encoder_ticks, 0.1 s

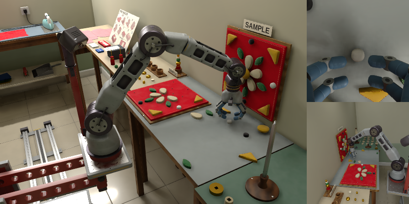R joints 16 32 87 0 61 -158, 904 -169 19, 0 0 -100, -78 62 0, 31, tips 18 -24 131, 18 23 130, -18 24 130, -18 -24 130. Torso joints 199. Base. Camera 206 -1093 756, 28 82 -50, 93 -35 -5
2231,2412,3038,2047,2738,255,31,18,-24,131,18,23,130,-18,24,130,-18,-24,130,199,0,0,2048

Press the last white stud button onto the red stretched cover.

2230,2423,3049,2043,2722,259,15,18,-14,131,18,13,130,-18,14,130,-18,-14,130,199,0,0,2048
